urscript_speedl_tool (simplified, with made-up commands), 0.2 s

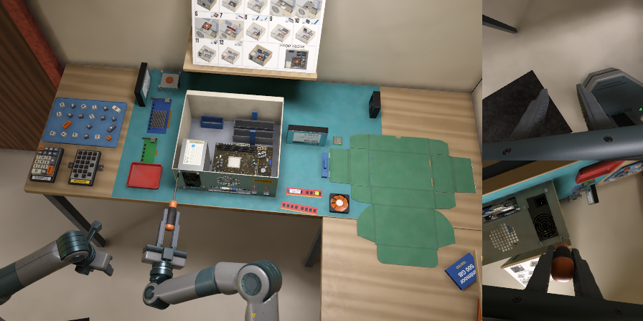R -243 1393 511, 8 3 100, -89 -44 8, 29. L -461 1440 345, 0 100 0, 97 0 -23, 50. Base. Camera 2401, -1 89 45, 100 1 0

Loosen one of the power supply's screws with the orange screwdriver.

right: speedl(in_tool([0.000, -0.002, 0.015, 0.00, 0.00, 0.05]), a=5)
right: rq_move(215)
left: speedl(in_tool([0.000, 0.000, 0.000, 0.00, 0.00, 0.00]), a=5)
left: rq_move(155)
set_base([0.000, 0.000, 0.00])
